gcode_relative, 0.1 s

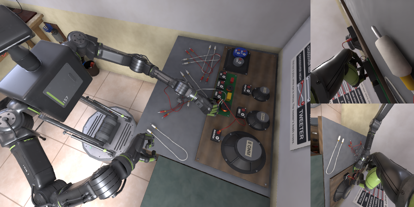R 577 -107 223, 68 35 -64, -54 83 -12, 10, tips 17 29 106, 18 65 107, 6 44 74, -10 40 66, -21 39 60. L 787 235 44, 82 47 -33, -49 87 4, 1, tips 15 -35 107, 18 -57 109, 7 -45 63, -10 -43 56, -21 -41 51. Base. Camera 669 -201 807, -24 40 -88, 93 36 -9

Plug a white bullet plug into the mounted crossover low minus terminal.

T1 G91 G1 X0.0 Y0.0 Z0.0 A0.0 B0.0 C0.0 S10.5
T2 G91 G1 X0.3 Y0.5 Z14.7 A0.0 B0.0 C0.0 S6.3
